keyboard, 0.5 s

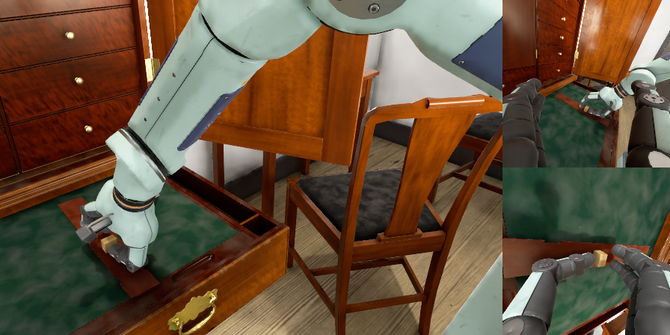R -232 492 564, -36 88 32, -65 -48 59, 29, tips 0 4 166, 15 54 178, -15 56 179. L -389 254 400, 40 7 92, 88 -30 -36, 152, tips 0 92 177, 15 -91 178, -15 -91 178. Camera 1305, 0 49 87, 100 -1 0

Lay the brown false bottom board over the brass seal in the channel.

R> a3 f1 w1 e7 middle 0 0 -1
